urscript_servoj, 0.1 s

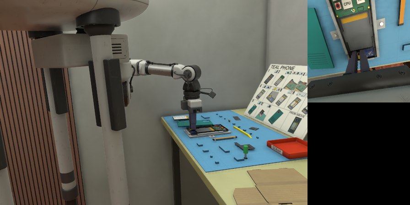R joints -55 100 89 134 -97 -84 -42, 576 -74 31, 0 0 -100, -60 -80 0, 8. Torso joints 600. Base. Camera -228 -652 346, 69 69 -20, 70 -72 -6
servoj([-0.9624, 1.7392, 1.5539, 2.3434, -1.7005, -1.4665, -0.7357])
rq_move(237)
set_torso([0.600])
set_base([0.000, 0.000, 0.0000])

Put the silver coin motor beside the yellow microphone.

servoj([-0.9614, 1.7367, 1.5594, 2.3438, -1.6944, -1.4647, -0.7369])
rq_move(238)
